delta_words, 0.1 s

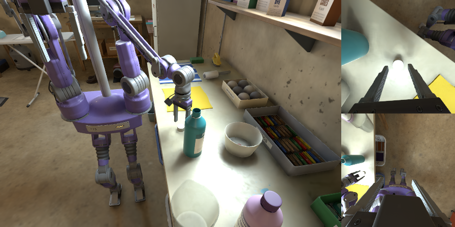R -272 160 455, 0 100 0, -99 0 -16, 80. L 51 549 653, 0 100 0, -74 0 67, 55. Camera 596, 0 61 80, 100 0 0

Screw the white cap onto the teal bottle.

R right 0 L down 18 tipaway 0
